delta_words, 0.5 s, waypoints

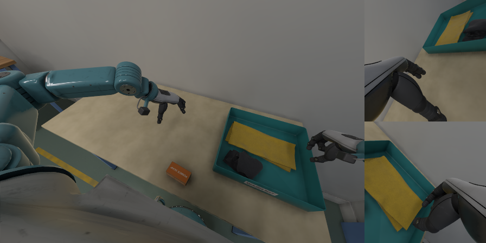R 449 393 183, 0 100 0, 33 0 94, 17, tips 15 24 124, 15 69 125, 7 44 74. L -44 376 341, 2 100 0, -86 2 -52, 96, tips 15 10 124, 21 -103 125, 4 -104 126. Base. Head 24 51. Camera 1346, 0 77 64, 100 0 0

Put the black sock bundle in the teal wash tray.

R right 0 tipaway 0 close 1t500500500i500500500m500500500 L left 78 up 4 away 37 cw 5t500500500i500499499m500500500 B500500500 E500500
